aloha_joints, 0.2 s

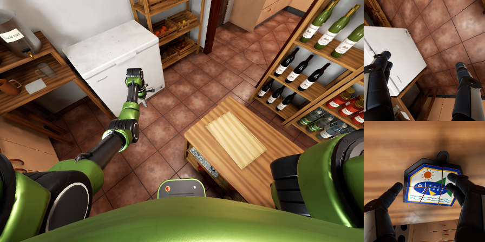R joints 95 22 52 24 -100 42, 81 -677 58, -5 -5 -100, -74 -67 8, 90, tips 0 -54 145, 12 54 146, -12 53 147. L joints 0 37 56 0 -104 0, 726 219 224, 48 0 -88, -88 0 -48, 126, tips 0 75 145, 12 -74 147, -12 -74 147. Torso joints 791. Base. Camera 98 -5 997, 47 -2 -88, -5 -100 0
[0.000, 0.645, 0.976, 0.000, -1.820, -0.001, 1.00, 0.000, 0.075, 0.145, 0.012, -0.074, 0.147, -0.012, -0.074, 0.147, 1.654, 0.381, 0.906, 0.420, -1.751, 0.728, 0.71, 0.000, -0.054, 0.145, 0.012, 0.054, 0.146, -0.012, 0.053, 0.147, 0.791, 0.000, 0.000, 0.000]

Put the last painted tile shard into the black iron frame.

[-0.001, 0.645, 0.977, 0.000, -1.820, -0.001, 1.00, 0.000, 0.075, 0.145, 0.012, -0.074, 0.147, -0.012, -0.074, 0.147, 1.654, 0.376, 0.922, 0.420, -1.764, 0.734, 0.72, 0.000, -0.054, 0.145, 0.012, 0.053, 0.146, -0.012, 0.052, 0.147, 0.791, 0.000, 0.000, 0.000]
